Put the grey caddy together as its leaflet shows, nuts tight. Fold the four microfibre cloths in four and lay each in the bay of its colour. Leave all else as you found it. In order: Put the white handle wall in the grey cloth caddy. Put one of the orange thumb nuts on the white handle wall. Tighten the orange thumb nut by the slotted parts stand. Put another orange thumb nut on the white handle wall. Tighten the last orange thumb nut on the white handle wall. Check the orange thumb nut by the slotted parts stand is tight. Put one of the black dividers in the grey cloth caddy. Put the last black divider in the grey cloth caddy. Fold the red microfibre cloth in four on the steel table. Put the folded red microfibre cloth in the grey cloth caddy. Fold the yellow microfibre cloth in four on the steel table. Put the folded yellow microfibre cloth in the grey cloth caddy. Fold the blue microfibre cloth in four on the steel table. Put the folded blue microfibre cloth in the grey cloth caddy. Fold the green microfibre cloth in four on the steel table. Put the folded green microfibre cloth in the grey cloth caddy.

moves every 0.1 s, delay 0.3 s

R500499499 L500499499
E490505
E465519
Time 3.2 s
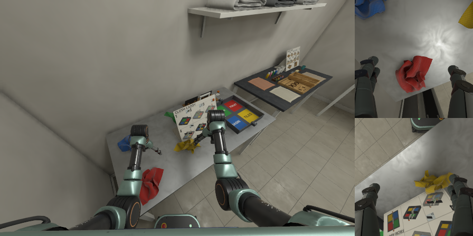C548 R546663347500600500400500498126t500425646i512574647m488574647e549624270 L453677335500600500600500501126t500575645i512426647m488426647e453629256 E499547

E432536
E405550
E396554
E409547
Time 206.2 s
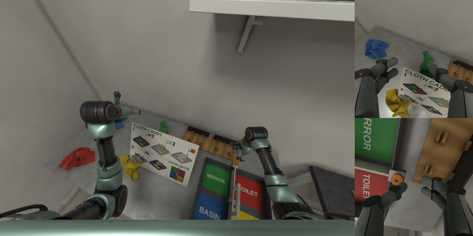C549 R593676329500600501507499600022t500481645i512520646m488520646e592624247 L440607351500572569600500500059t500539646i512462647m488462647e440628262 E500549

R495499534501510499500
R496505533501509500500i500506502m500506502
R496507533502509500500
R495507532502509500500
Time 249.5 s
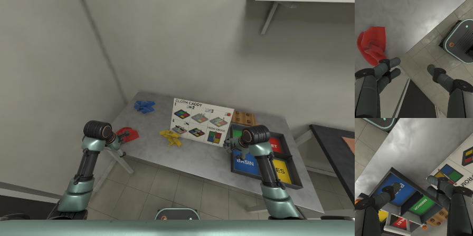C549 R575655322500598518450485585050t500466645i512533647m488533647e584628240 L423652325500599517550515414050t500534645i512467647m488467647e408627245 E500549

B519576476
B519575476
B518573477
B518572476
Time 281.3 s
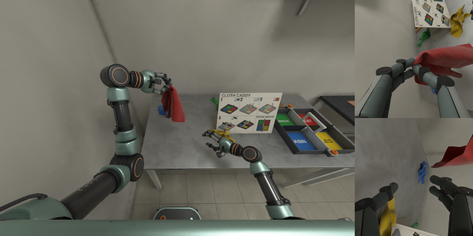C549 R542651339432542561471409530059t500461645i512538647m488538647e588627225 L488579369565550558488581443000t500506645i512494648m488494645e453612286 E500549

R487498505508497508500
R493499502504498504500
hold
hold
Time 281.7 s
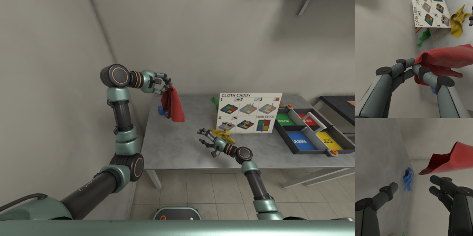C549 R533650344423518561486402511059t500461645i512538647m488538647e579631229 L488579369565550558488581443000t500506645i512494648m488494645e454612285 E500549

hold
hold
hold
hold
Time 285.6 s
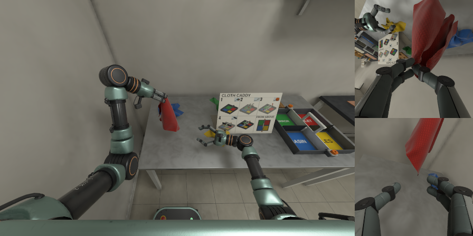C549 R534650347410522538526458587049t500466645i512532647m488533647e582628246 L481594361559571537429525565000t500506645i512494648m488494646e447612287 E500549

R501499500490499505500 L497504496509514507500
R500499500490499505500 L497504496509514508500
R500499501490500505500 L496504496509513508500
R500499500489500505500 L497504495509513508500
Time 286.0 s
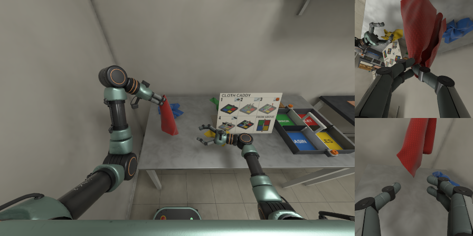C549 R535650348408520534529475592049t500466645i512532647m488533647e582628249 L480596360559573535441508580000t500506645i512494648m488494646e447612286 E500549

R501499500489500505500 L496504495509513508500
R500499500491500504500 L497503496507512506500
R500499500494500503500 L497502498505508504500
L498501499503505503500
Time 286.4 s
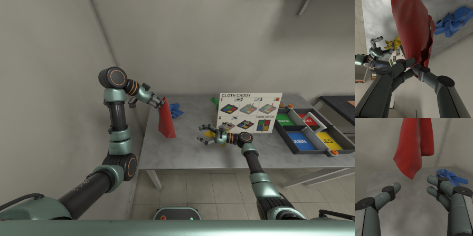C549 R535650348407519531530491595049t500466645i512532647m488533647e582627252 L478598358557575534457492590000t500506645i512494648m488494646e447613285 E500549

R500499499499500501500 L499499499502502501500
hold
hold
hold
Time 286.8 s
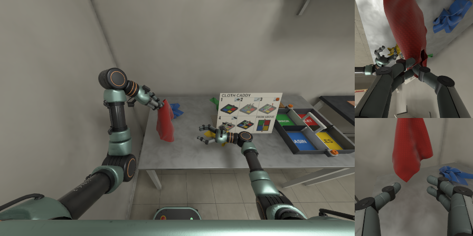C549 R535650349406517529530499595049t500466645i512532647m488533647e582627253 L478599358556576533468484593000t500506645i512494648m488494646e446613285 E500549

hold
hold
hold
hold
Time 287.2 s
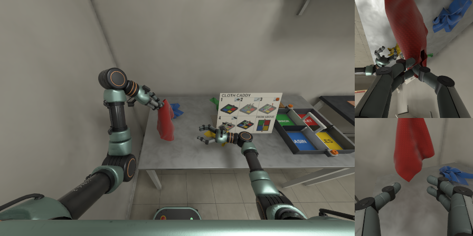C549 R535650349406517529530500596049t500466645i512532647m488533647e582627253 L478599358556576533468483593000t500506645i512494648m488494646e446613285 E500549

hold
hold
hold
hold
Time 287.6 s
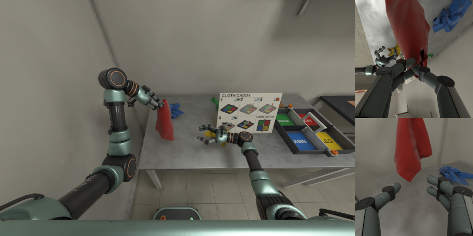C549 R535650349406517529530500595049t500466645i512532647m488533647e582627253 L478599358556576533468483593000t500506645i512494648m488494646e446613285 E500549

hold
hold
hold
hold
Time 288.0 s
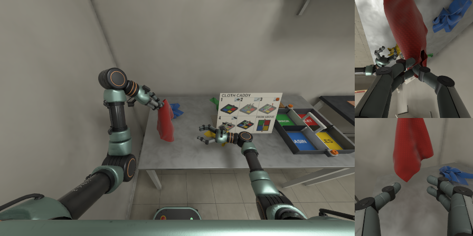C549 R535650348406517529530500595049t500466645i512532647m488533647e582627253 L478599358556576533468483593000t500506645i512494648m488494646e446613285 E500549

hold
hold
hold
hold
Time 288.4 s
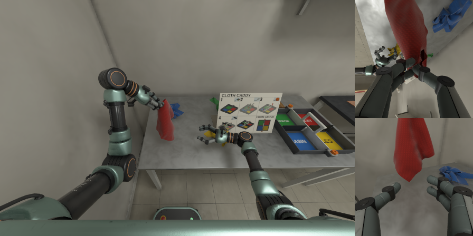C549 R535650348406517529530500595049t500466645i512532647m488533647e582627253 L478599358556576533468483593000t500506645i512494648m488494646e446613285 E500549

hold
hold
hold
hold
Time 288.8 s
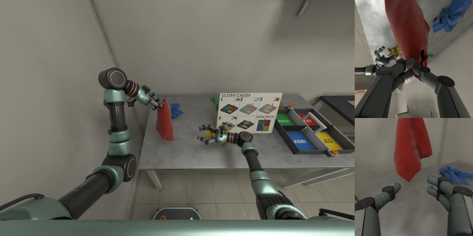C549 R535650348406517529530500595049t500466645i512532647m488533647e582627253 L478599358556576533468483593000t500506645i512494648m488494646e446613285 E500549

hold
hold
hold
hold
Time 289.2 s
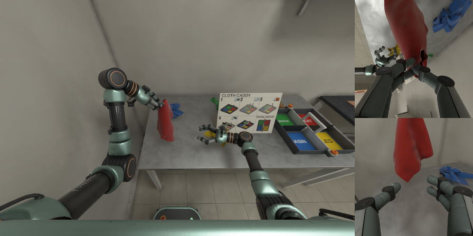C549 R535650348406517529530500595049t500466645i512532647m488533647e582627253 L478599358556576533468483593000t500506645i512494648m488494646e446613285 E500549

hold
hold
hold
hold
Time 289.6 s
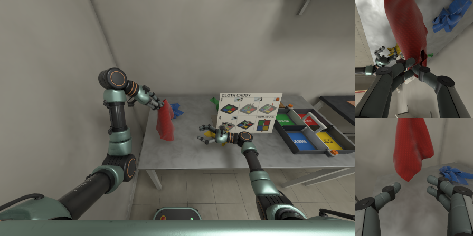C549 R535650348406517529530500595049t500466645i512532647m488533647e582627253 L478599358556576533468483593000t500506645i512494648m488494646e446613285 E500549

hold
hold
hold
hold
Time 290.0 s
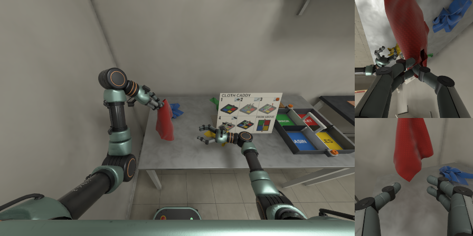C549 R535650348406517529530500595049t500466645i512532647m488533647e582627253 L478599358556576533468483593000t500506645i512494648m488494646e446613285 E500549

hold
hold
hold
hold
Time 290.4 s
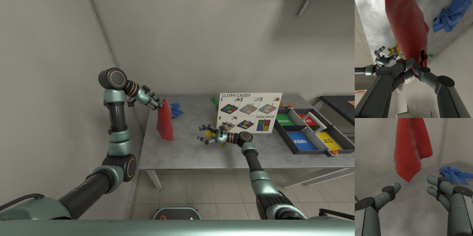C549 R535650348406517529530500595049t500466645i512532647m488533647e582627253 L478599358556576533468483593000t500506645i512494648m488494646e446613285 E500549

hold
hold
hold
hold
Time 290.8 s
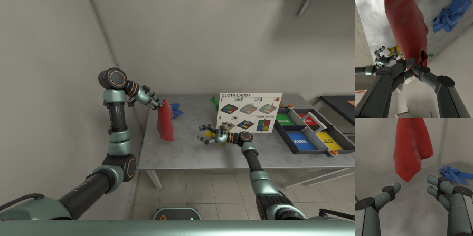C549 R535650348406517529530500595049t500466645i512532647m488533647e582627253 L478599358556576533468483593000t500506645i512494648m488494646e446613285 E500549

hold
hold
hold
hold
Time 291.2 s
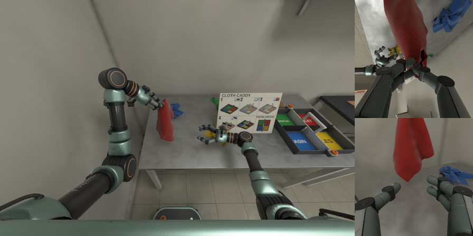C549 R535650348406517529530500595049t500466645i512532647m488533647e582627253 L478599358556576533468483593000t500506645i512494648m488494646e446613285 E500549

hold
hold
hold
hold
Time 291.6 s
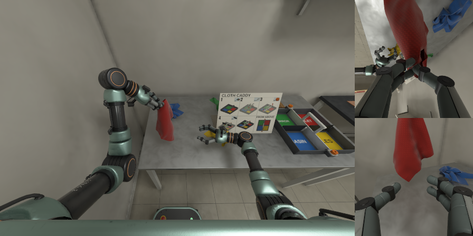C549 R535650348406517529530500595049t500466645i512532647m488533647e582627253 L478599358556576533468483593000t500506645i512494648m488494646e446613285 E500549

hold
hold
hold
R497496500500497499500t500492500i500508500m500507500 L499500494502501500500
R494494501500494498500t500487500i500513500m500513500 L498501489503503500500
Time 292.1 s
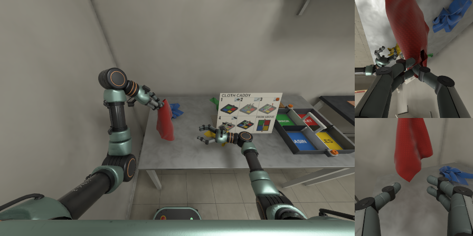C549 R535650348406517529530500595049t500466645i512532647m488533647e582627253 L478599358556576533468483593000t500506645i512494648m488494646e446613285 E500549

R491491503500491498500 L496501484505504500500
R490491503500490498500 L496501482506505500500
R489489504500489498500 L496500480506506501500
R490490504499489498500 L496500480505506501500
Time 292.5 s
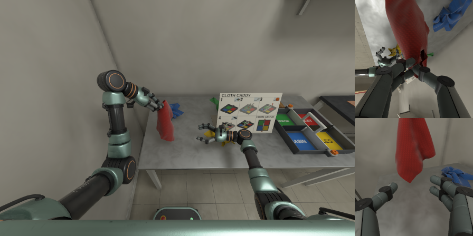C549 R534649349405519524524499597066t500458645i512541647m488541647e581626255 L477599356557575534470481593000t500506645i512494648m488494646e445614284 E500549

R490490504500488498500 L496500479506506501500
R490490504500489498500 L497500480506506501500
R490490504500489497500 L497500479505506501500
R489490504500489497500 L497500479505506501500
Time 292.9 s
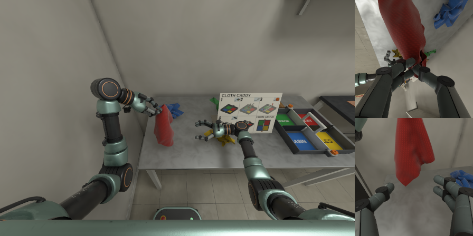C549 R529645351402521507507499600074t500454645i512545647m488545647e577623268 L476600347559572536478471593000t500506645i512494648m488494646e442620277 E500549

R489489504500489497500 L497499479505506501500
R490490503500489498500 L498499480505506501500
R492492503500491498500 L498499483504505501500
R494493502500493498500 L499499487504504501500
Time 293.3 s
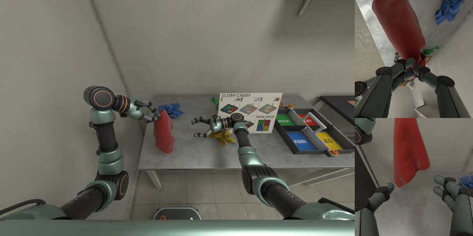C549 R525641353403524492491499600074t500454645i512545647m488545647e573617278 L475600339561571536487464592000t500506645i512494648m488494646e438623271 E500549

R496495501 L500499492
hold
R500499498500500500500
hold
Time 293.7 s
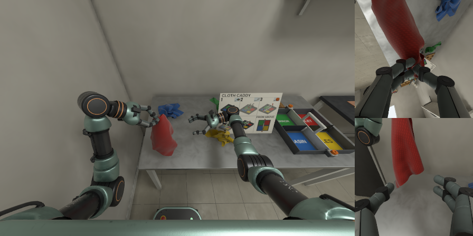C549 R522639354405527482481500598074t500454645i512545647m488545647e570612285 L474600334562570537492459591000t500506645i512494648m488494646e436625268 E500549

hold
hold
hold
hold
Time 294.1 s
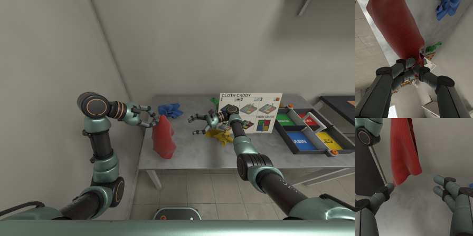C549 R522639353405526482481500598074t500454645i512545647m488545647e570612285 L474600334562570537492459591000t500506645i512494648m488494646e436625268 E500549

hold
hold
R500499499
hold
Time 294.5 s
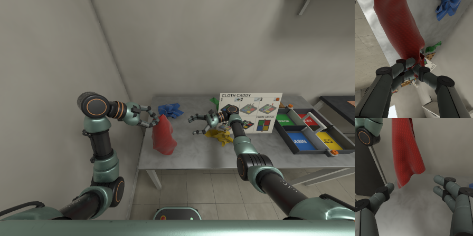C549 R522639353405527482481500598074t500454645i512545647m488545647e570612285 L474600334562570537492459591000t500506645i512494648m488494646e436625268 E500549

R500499499
hold
hold
hold
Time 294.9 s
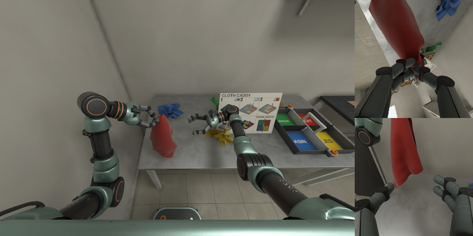C549 R522639354405527482481500598074t500454645i512545647m488545647e570612285 L474600334562570537492459591000t500506645i512494648m488494646e436625268 E500549

hold
hold
hold
hold
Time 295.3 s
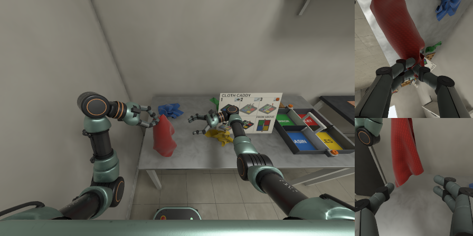C549 R522639354405527482481500598074t500454645i512545647m488545647e570612285 L474600334562570537492459591000t500506645i512494648m488494646e436625268 E500549

hold
hold
hold
hold
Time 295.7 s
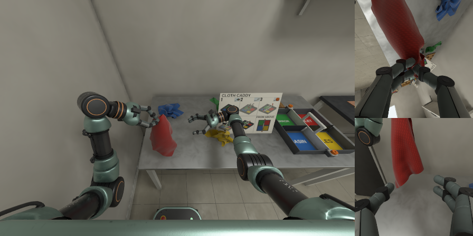C549 R522639354405527482481500598074t500454645i512545647m488545647e570612285 L474600334562570537492459591000t500506645i512494648m488494646e436625268 E500549

hold
hold
hold
hold
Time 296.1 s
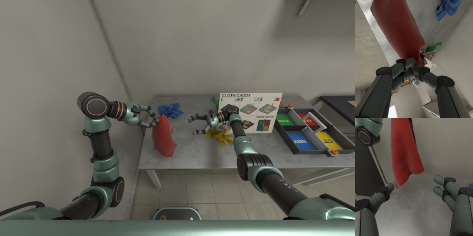C549 R522639354405527482481500598074t500454645i512545647m488545647e570612285 L474600334562570537492459591000t500506645i512494648m488494646e436625268 E500549

hold
hold
hold
hold
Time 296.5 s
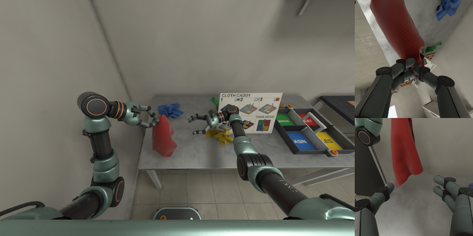C549 R522639354405527482481500598074t500454645i512545647m488545647e570612285 L474600334562570537492459591000t500506645i512494648m488494646e436625268 E500549

hold
hold
hold
hold
